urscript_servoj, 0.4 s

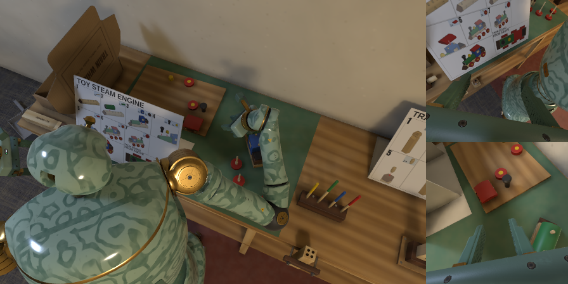R joints -35 35 74 133 -121 107 -67, 283 -465 148, 57 28 -77, 44 -90 0, 40. L joints 78 70 -57 134 -86 76 -56, 369 143 218, -5 -71 -70, -100 7 0, 84. Torso joints 242. Base. Camera -233 -185 1131, 42 -18 -89, -40 -91 -1
servoj([-0.6050, 0.6036, 1.2952, 2.3279, -2.1037, 1.8755, -1.1625]) # right
rq_move(163) # right
servoj([1.3587, 1.2138, -0.9973, 2.3383, -1.4998, 1.3246, -0.9829]) # left
rq_move(60) # left
set_torso([0.242])
set_base([0.000, 0.000, 0.0000])

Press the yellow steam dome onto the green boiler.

servoj([-0.3654, 0.8662, 0.9436, 2.1898, -2.1797, 1.7284, -0.9544]) # right
servoj([1.3577, 1.2137, -0.9977, 2.3375, -1.4992, 1.3243, -0.9842]) # left
